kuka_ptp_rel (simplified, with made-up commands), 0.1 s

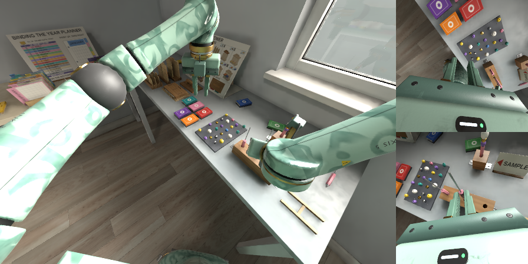R joints 130 28 -129 140 -164 102 -78, 482 -165 119, 68 -18 -71, -25 -97 0, 12. L joints 104 5 -65 55 130 -141 103, 631 61 217, 1 0 -100, 1 -100 0, 26. Torso joints 206. Base. Camera 206 11 476, 66 9 -74, 14 -99 0

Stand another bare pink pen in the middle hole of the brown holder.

R: PTP_REL {A1 0.01, A2 -0.57, A3 -0.89, A4 -0.19, A5 -0.19, A6 -0.66, A7 1.04}
R: GRIP(7.7)
L: PTP_REL {A1 -0.11, A2 -0.03, A3 0.06, A4 -0.08, A5 -0.16, A6 0.06, A7 -0.13}
